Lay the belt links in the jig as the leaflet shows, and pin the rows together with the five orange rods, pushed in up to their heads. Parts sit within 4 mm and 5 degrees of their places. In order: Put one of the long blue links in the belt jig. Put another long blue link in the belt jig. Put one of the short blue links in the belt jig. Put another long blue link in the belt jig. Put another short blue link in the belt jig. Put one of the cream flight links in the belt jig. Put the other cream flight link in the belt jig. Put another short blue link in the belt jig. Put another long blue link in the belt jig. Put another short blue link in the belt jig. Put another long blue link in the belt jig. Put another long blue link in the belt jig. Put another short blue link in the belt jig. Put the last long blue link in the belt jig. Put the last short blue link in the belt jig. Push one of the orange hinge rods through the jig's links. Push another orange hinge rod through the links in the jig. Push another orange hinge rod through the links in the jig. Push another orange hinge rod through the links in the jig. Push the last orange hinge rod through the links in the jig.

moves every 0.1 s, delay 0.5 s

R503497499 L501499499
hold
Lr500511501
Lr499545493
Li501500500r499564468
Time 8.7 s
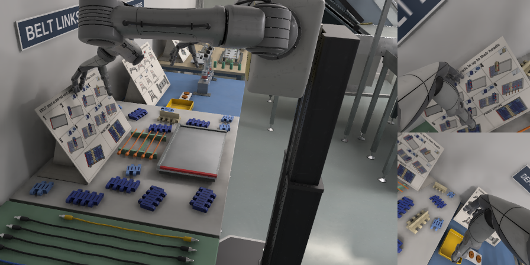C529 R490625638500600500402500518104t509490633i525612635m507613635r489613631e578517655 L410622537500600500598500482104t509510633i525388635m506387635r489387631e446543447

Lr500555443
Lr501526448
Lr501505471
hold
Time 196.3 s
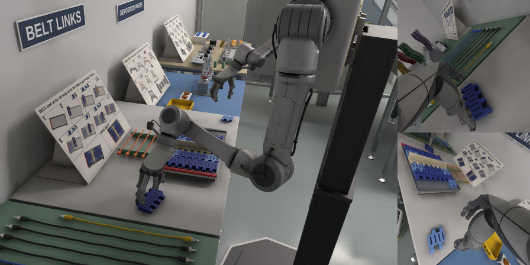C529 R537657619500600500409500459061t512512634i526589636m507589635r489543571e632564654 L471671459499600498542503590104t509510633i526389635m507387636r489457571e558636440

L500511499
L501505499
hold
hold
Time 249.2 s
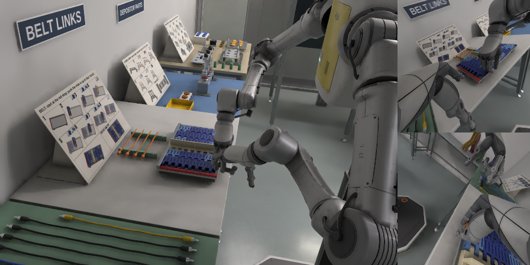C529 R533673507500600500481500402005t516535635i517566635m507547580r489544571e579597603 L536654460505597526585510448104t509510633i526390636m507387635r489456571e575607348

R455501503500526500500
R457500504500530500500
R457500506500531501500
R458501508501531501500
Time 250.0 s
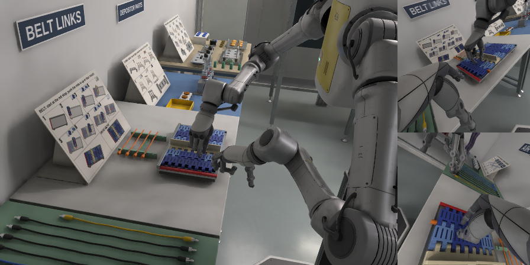C529 R509667509501600500448500415005t516535635i517566635m507547580r489544571e576601598 L536654461504597526585510448104t509510633i526390635m507387635r489456571e575607348

R463500523501531501500e492513472
R464500525501531502500e491512471
R465501527501531502500e488508472
R465502528501526501500
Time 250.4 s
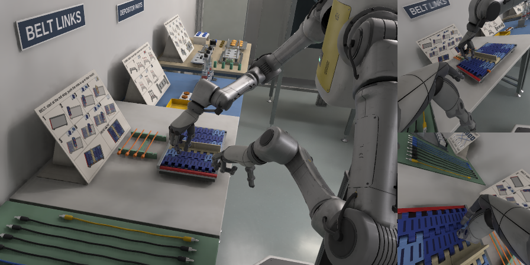C529 R491667513501600499416501446005t516535635i517566635m507547580r489544571e577611586 L536654460505597525585510448104t509510633i526390636m507387635r489456571e575607348

R466503528501520501500
R473507523501512501500
R483508516
R492505508501502501500
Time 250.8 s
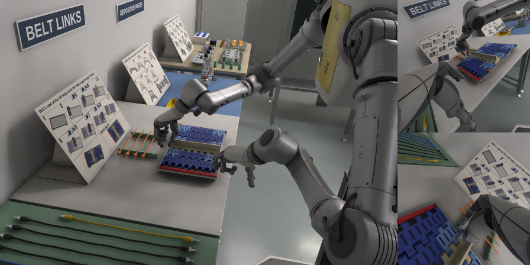C529 R475668523501600499401501488005t516535635i517566635m507547580r489544571e574617575 L536654460504597525585510448104t509510633i526390635m507387635r489456571e575607348

hold
hold
hold
hold
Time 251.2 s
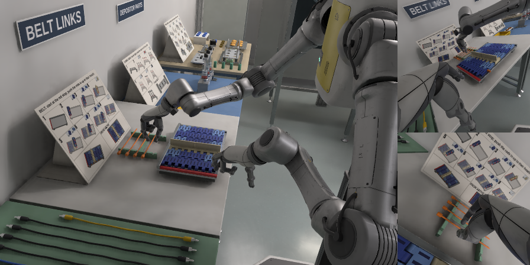C529 R461670534501600499401501517005t516535635i517566635m507547580r489544571e567617568 L536654460504597526585510448104t509510633i526390635m507387635r489456571e575607348

R502505500
R502511499
R502513499501499501500
R502512500
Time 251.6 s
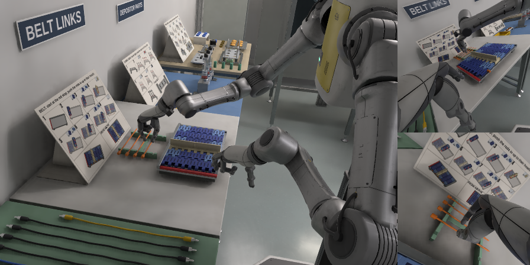C529 R459671536500600500402500519005t516535635i517566635m507547580r489544571e565616567 L536654460504597526585510448104t509510633i526390635m507387635r489456571e575607348

R501510500
R501509500
hold
hold
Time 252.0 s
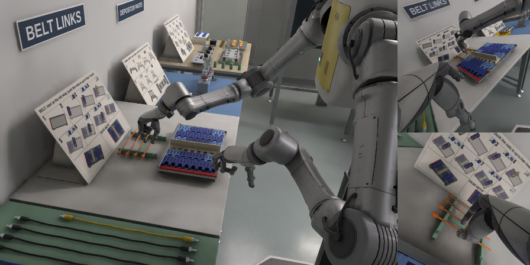C529 R459674536500600500402500519005t516535635i517566635m507547580r489544571e566617566 L536654460505597526585510448104t509510633i526390636m507387635r489456571e575607348

R501499501
hold
hold
hold
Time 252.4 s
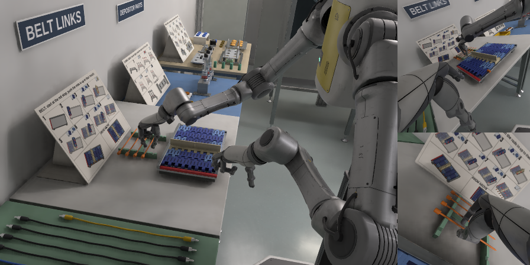C529 R459679536500600501402499518005t516535635i517566635m507547580r489544571e566618564 L536654460504597526585510448104t509510633i526390635m507387635r489456571e575607348

hold
hold
R501498501
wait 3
R501499500499500499500t501504500i501497500
R501499500499501499500t501506500i501495500
hold
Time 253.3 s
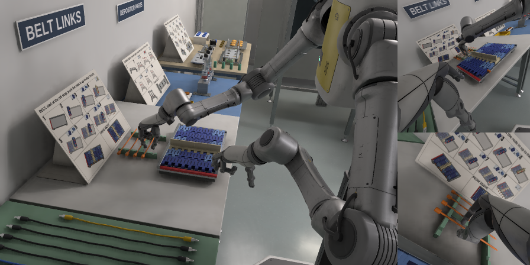C529 R459679536499600501402499518005t516535635i517566635m507547580r489544571e566618564 L536654460504597526585510448104t509510633i526390635m507387635r489456571e575607348

Rt501505500i500495500
Rt501505500i500495500
Rt501505500i500495500
R501499501t500503499i500497499
Rt500506497i501494497m500500497r500500498
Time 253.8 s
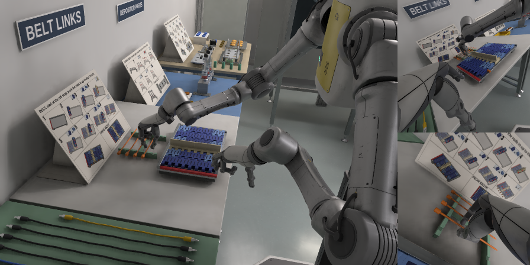C529 R459679536500600500402500518001t516538635i517564636m507547580r489544571e566618564 L536654460504597526585510448104t509510633i526390635m507387635r489456571e575607348

Rt500506497r500500497
Rt501508498i501492498m500500496r500500497
Rm500500497r500500497
Rm500500497r500500497
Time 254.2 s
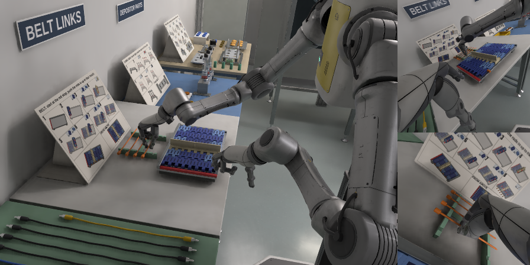C529 R459678536500600500402500519000t517542635i517560636m507547580r489544571e566618564 L536654460504597526585510448104t509510633i526390636m507387635r489456571e575607348

Rm500500497r500500497
hold
Rm500500497r500501498
R501498500
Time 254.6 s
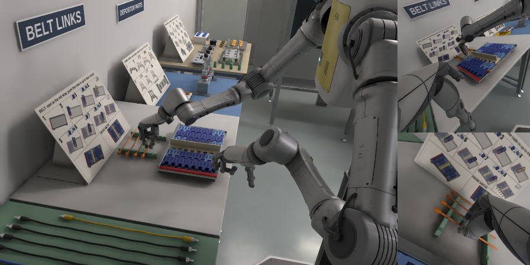C529 R459679536500600500402500519000t517543634i517559635m507547577r489544569e566618564 L536654460505597526585510448104t509510633i526390636m507387635r489456571e575607348

R501492500
R501485500500499501500
R501475501
R503467501500498500500e496492513
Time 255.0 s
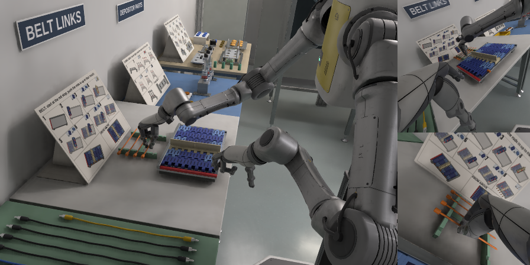C529 R459679536500600500402500519000t517543635i517559636m507547573r489544565e566618564 L536654460504597526585510448104t509510633i526390635m507387635r489456571e575607348

R509467499500497500500e500493516
R518474496500495500500
R533483493500489499500
R547488490500483499500
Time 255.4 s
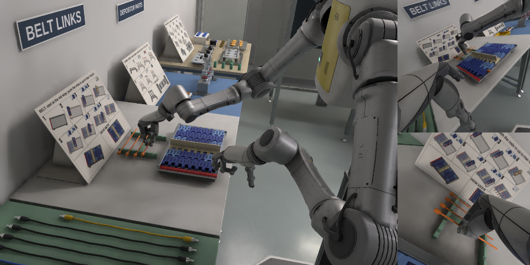C529 R459673536499600500402499518000t517543635i517559636m507547571r489545564e566617566 L536654460505597526585510448104t509510633i526390635m507387635r489456571e575607348

R556494488499477499500
R560497487499474499500e535493538
R562499487499472499500e532487539
R562500486499472499500e530484537
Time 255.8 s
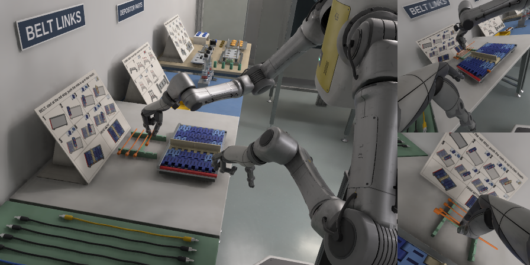C529 R464662535499600500401499512000t517543635i517559636m507547571r489545564e568616571 L536654460505597526585510448104t509510633i526390635m507387635r489456571e575607348

R561499486498472498500
R561498486498472498500
R561499486498472498500
R562499486499472498500
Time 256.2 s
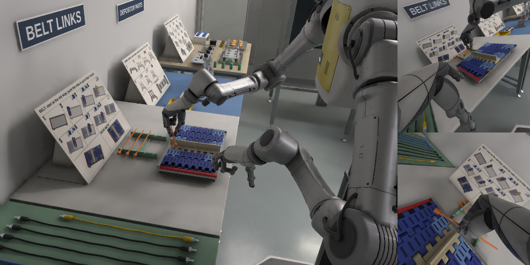C529 R487660529499600500402499479000t517543635i517559636m507547571r489545564e582615584 L536654460505597526585510448104t509510633i526390635m507387635r489456571e575607348

R562499486499472498500
R561498486499472498500
R561498485499472498500
R560499485499473498500
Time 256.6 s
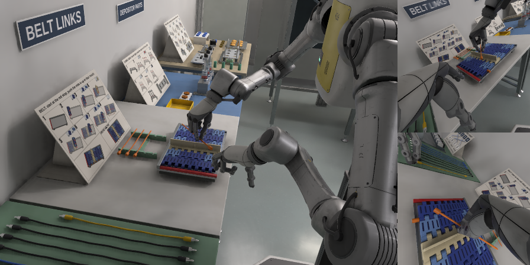C529 R512659523499600499418499442000t517543635i517559636m507547571r489545564e594608598 L536654461505597526585510448104t509510633i526390635m507387635r489456571e575607348

R559501486499477498500
R554504488499482498500
R543511490500488498500
R529518493500493498500t500507497i501492497r500501500
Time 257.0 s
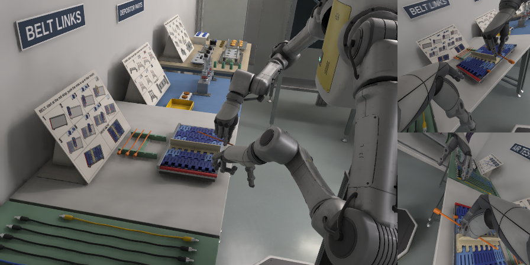C529 R537659517501600499447500415000t517543635i517559636m507547571r489545564e600599608 L536654461504597526585510448104t509510633i526390635m507387635r489456571e574607348

R515526496t500507497
R504530499t500507498
R500526500t500508498
R499517500t500508498i501493498
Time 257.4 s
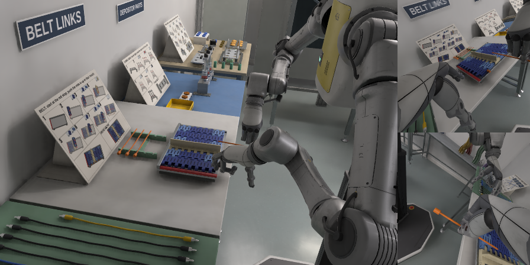C529 R560660511502600499475500403000t517543635i517559636m507547571r489545564e603595612 L536654461505597526585510448104t509510633i526390636m507387635r489456571e574607348

R500508500t500508498
Rt500508498
R501500500t500507498
Rt500508498
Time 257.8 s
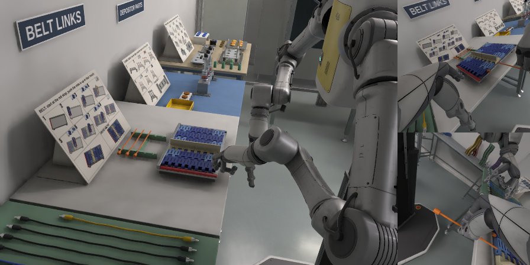C529 R565671510504600499479500402000t517542635i518558636m507547571r489545564e607599609 L536654461504597525585510448104t509510633i526390636m507387635r489456571e574607348

Rt500507497i501492497
Rt500507497
Rt500507497
Rt500508498
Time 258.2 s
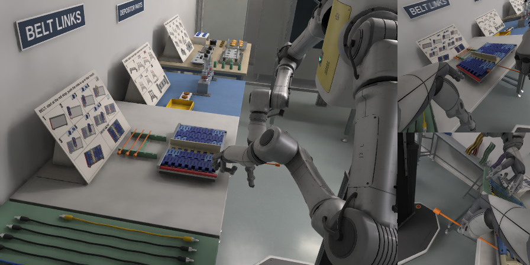C529 R564674510504600499479500402000t517543635i517559636m507547571r489545564e607600608 L536654461504597525585510448104t509510633i526390635m507387635r489456571e574607348

Rt500508498i501493498
Rt500508498
Rt500508498
R501500499t500507498
Rt500507498
